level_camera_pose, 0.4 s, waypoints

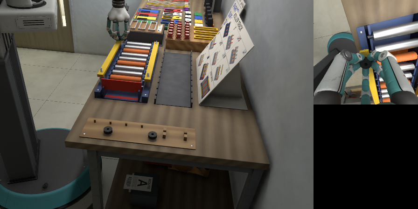R -156 531 1356, 0 100 -1, 31 -1 -95, 23, tips 0 -19 145, 18 -6 146, 12 16 145, -12 15 145, -19 -6 146. Base. Camera 1425, 3 56 83, 100 -6 0
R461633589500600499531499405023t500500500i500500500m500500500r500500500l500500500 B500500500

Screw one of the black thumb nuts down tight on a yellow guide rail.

R461633589500600499448499414008t500513493i479504488m484484486r511484489l520510487
